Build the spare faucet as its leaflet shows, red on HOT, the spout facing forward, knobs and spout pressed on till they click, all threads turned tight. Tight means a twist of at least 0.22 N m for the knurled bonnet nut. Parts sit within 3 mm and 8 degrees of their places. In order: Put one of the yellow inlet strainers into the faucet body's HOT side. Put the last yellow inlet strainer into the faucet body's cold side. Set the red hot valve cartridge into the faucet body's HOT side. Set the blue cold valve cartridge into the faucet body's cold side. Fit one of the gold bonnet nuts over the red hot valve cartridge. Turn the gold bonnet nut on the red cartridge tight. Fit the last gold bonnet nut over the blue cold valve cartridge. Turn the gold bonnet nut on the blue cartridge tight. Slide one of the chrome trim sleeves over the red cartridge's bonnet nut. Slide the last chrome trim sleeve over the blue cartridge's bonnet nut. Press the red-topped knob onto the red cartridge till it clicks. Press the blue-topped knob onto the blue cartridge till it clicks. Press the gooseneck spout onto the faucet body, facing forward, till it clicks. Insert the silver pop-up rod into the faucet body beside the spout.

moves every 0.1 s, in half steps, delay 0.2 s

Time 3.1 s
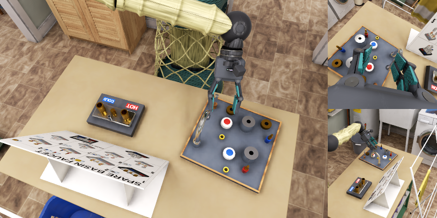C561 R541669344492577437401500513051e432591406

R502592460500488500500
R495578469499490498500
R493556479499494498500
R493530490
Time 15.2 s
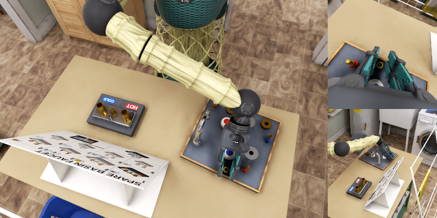C561 R541697304482576438404500528026e451614395

hold
hold
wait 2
R495474504
R486446508
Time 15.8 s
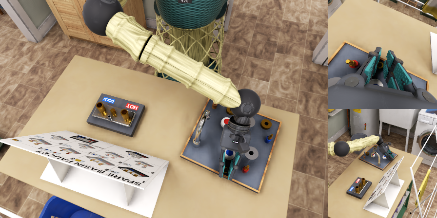C561 R541697304482576438404500528017e451614395

R464428518500498500500
R443424530
R427432537500498500500
R419444543
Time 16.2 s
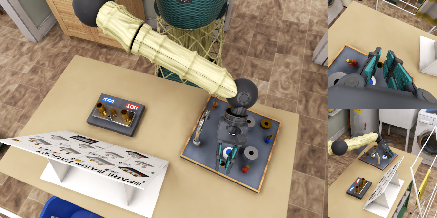C561 R534683308482576437404500527017e442604399

R411454546
R408460548
R404470550502498499500e400478547
R402476551e398482552
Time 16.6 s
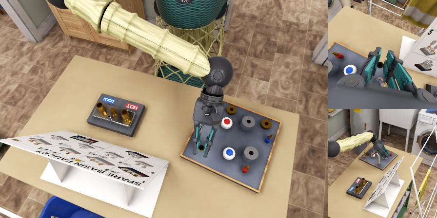C561 R515672318483575437404500526017e421595407

R402480551e404486554
R402484551501500502500e405490558
R402488551
R400490551
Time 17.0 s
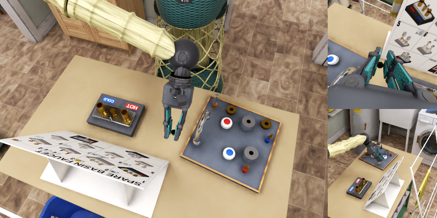C561 R494667330484575436403500525017e399592420

R401496553502500499500
R402498551502498499500
R400502551
R400504551501500502500e414520582
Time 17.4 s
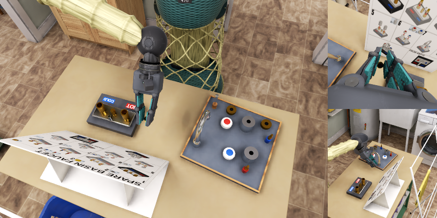C561 R472666341485576436403501524017e379592436

R402506551e420526584
R402512551501498502500e424530589
R408516550
R414520547
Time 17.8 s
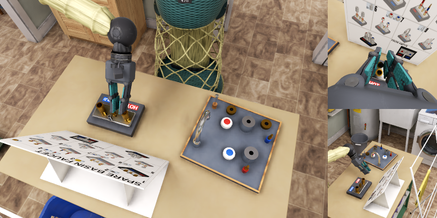C561 R450667352485575436403500523017e361597455

R428526539502500499500
R441530531
R457532522501498502500
R473534514
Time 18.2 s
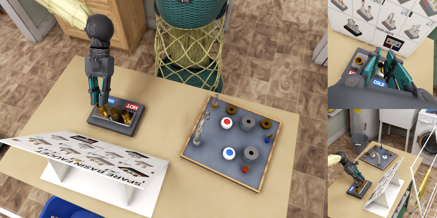C561 R433673361486576436402501522017e350605472

R490528507
R498520501
R502510499
hold
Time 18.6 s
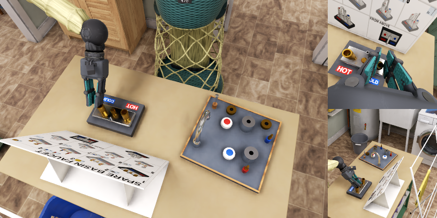C561 R430679363486576436402500521017e347608475

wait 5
R503498501
hold
hold
hold
R502504499
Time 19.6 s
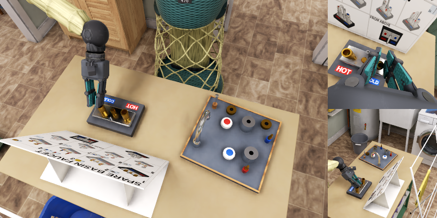C561 R430679363486576436402500521017e347608475

R501508497501500497500
R499510498
R500510500500500500500
hold
hold
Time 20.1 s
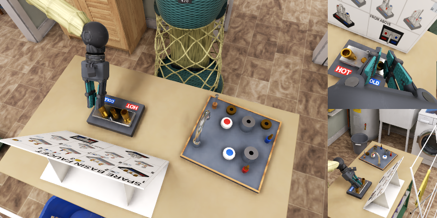C561 R430681363487576437402501521017e347609474

hold
R503498501500500500511
hold
hold
